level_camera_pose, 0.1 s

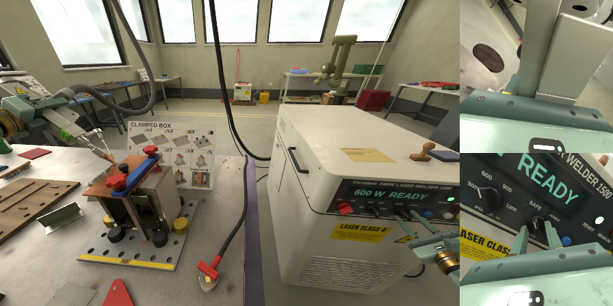R 593 450 324, 9 1 100, 70 -71 -6, 34. L -540 133 491, 11 2 99, 71 -70 -6, 48. Base. Head 9 31. Camera 514, 0 52 85, 100 0 0
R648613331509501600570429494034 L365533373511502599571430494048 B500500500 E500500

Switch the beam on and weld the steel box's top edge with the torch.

R649613331509500600571429494034 L365531372511501599571430493037 E501500
